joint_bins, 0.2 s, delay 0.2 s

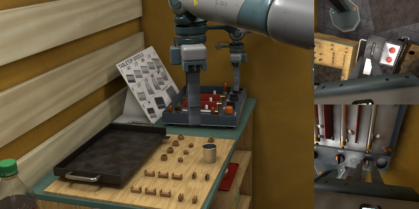R joints 65 113 -94 106 -88 62 10, 237 -723 951, 0 0 -100, -31 -95 0, 26. L joints 113 56 -98 110 106 -97 54, 542 328 1199, 0 0 -100, 0 100 0, 28. Torso joints 795. Base. Camera 629 1234 1528, -1 -95 -31, -100 3 -6

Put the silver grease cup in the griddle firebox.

127 131 139 136 129 138 134 52 128 128 128 128 128 128 128 55 128 128 128 128
